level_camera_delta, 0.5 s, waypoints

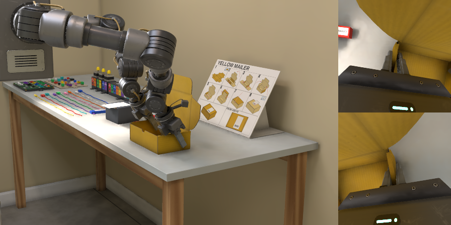R 50 567 1895, 45 85 27, 53 -1 -85, 9. L -55 550 2074, 46 84 30, 54 0 -84, 14. Base. Camera 595, 0 23 97, 100 -1 0

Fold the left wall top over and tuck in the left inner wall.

R501501501500500500491 L500507502502499501495 B500500500
